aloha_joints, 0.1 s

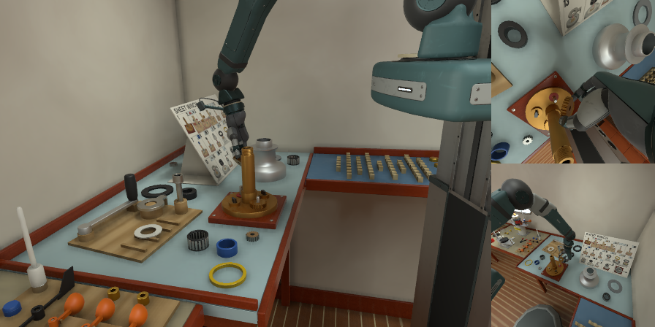R joints 41 60 87 50 57, 429 -274 133, -8 75 -66, -28 -65 -71, 25, tips 15 19 124, 15 73 126, 7 45 63. Torso joints 814. Base. Camera 416 645 408, 0 -95 -30, -100 1 -4
[0.720, 1.050, 1.525, 0.880, 1.002, 0.26, 0.015, 0.019, 0.124, 0.015, 0.073, 0.126, 0.007, 0.045, 0.063, 0.814, 0.000, 0.000, 0.000]

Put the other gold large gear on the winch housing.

[0.709, 1.127, 1.420, 1.036, 1.211, 0.10, 0.015, 0.029, 0.122, 0.016, 0.062, 0.124, 0.007, 0.045, 0.064, 0.814, 0.000, 0.000, 0.000]
